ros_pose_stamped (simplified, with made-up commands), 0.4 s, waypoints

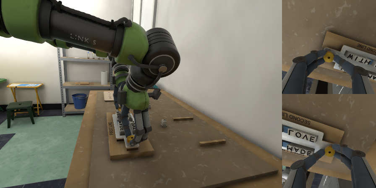R 464 -136 862, 0 -1 -100, 39 -92 1, 19, tips 0 -19 144, 12 16 145, -12 18 146. L 465 90 862, 1 2 -100, 22 -98 -2, 19, tips 0 20 144, 12 -17 146, -12 -17 146. Base. Camera 379 -472 1080, 28 92 -27, 96 -27 7
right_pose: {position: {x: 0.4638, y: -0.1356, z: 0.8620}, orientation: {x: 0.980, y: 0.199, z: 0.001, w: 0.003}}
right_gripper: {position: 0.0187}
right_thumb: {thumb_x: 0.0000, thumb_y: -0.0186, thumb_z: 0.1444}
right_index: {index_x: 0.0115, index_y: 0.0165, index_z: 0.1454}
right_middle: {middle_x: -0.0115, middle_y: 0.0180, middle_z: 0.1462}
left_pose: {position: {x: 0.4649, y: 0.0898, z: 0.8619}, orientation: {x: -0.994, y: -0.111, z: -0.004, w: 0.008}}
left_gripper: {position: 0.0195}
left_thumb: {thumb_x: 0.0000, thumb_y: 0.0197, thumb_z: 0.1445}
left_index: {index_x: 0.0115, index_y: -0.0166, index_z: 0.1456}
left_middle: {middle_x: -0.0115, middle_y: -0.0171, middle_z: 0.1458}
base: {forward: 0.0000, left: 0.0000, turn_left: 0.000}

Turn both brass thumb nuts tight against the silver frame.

right_pose: {position: {x: 0.4644, y: -0.1361, z: 0.8623}, orientation: {x: 0.943, y: -0.332, z: 0.000, w: 0.000}}
right_gripper: {position: 0.0037}
right_thumb: {thumb_x: 0.0000, thumb_y: -0.0097, thumb_z: 0.1412}
right_index: {index_x: 0.0115, index_y: 0.0116, index_z: 0.1444}
right_middle: {middle_x: -0.0115, middle_y: 0.0096, middle_z: 0.1435}
left_pose: {position: {x: 0.4635, y: 0.0900, z: 0.8620}, orientation: {x: -0.910, y: 0.416, z: -0.003, w: 0.001}}
left_gripper: {position: 0.0034}
left_thumb: {thumb_x: 0.0000, thumb_y: 0.0107, thumb_z: 0.1415}
left_index: {index_x: 0.0115, index_y: -0.0106, index_z: 0.1435}
left_middle: {middle_x: -0.0115, middle_y: -0.0102, middle_z: 0.1440}
